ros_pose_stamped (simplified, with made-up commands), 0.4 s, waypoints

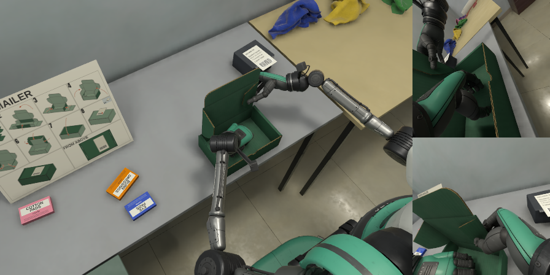R 616 -29 938, -4 87 -49, 100 5 0, 4, tips 15 30 124, 21 49 125, 4 50 125, -12 52 121, -28 50 109. L 521 56 820, 16 -1 -99, -29 96 -6, 47, tips 15 -16 125, 21 -78 125, 4 -78 125, -12 -78 121, -27 -80 110. Base. Camera 124 456 1777, 44 -29 -85, -52 -85 2
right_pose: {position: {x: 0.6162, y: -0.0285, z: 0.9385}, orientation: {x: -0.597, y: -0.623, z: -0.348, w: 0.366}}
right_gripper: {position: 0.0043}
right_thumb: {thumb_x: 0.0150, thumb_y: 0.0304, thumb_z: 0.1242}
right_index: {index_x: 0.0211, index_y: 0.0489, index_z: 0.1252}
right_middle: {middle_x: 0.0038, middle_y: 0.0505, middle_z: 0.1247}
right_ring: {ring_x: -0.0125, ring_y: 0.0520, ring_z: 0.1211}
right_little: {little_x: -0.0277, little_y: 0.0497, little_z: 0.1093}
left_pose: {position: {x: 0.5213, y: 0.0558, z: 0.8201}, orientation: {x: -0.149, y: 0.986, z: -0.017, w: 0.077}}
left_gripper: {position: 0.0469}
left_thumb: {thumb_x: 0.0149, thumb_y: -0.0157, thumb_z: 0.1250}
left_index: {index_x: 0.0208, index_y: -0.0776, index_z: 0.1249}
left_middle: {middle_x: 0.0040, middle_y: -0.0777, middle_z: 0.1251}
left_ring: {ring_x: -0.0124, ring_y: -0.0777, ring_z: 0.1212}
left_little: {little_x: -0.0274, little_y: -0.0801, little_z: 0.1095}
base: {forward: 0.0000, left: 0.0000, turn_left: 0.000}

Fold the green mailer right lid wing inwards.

right_pose: {position: {x: 0.6212, y: -0.0313, z: 0.9347}, orientation: {x: -0.598, y: -0.623, z: -0.346, w: 0.367}}
right_gripper: {position: 0.0079}
right_thumb: {thumb_x: 0.0151, thumb_y: 0.0289, thumb_z: 0.1244}
right_index: {index_x: 0.0216, index_y: 0.0510, index_z: 0.1263}
right_middle: {middle_x: 0.0046, middle_y: 0.0532, middle_z: 0.1247}
right_ring: {ring_x: -0.0125, ring_y: 0.0546, ring_z: 0.1211}
right_little: {little_x: -0.0272, little_y: 0.0524, little_z: 0.1093}
left_pose: {position: {x: 0.5203, y: 0.0571, z: 0.8020}, orientation: {x: -0.149, y: 0.986, z: -0.029, w: 0.069}}
left_gripper: {position: 0.0461}
left_thumb: {thumb_x: 0.0181, thumb_y: -0.0168, thumb_z: 0.1260}
left_index: {index_x: 0.0207, index_y: -0.0777, index_z: 0.1247}
left_middle: {middle_x: 0.0041, middle_y: -0.0778, middle_z: 0.1248}
left_ring: {ring_x: -0.0124, ring_y: -0.0778, ring_z: 0.1212}
left_little: {little_x: -0.0274, little_y: -0.0802, little_z: 0.1095}
base: {forward: -0.0003, left: 0.0001, turn_left: 0.000}
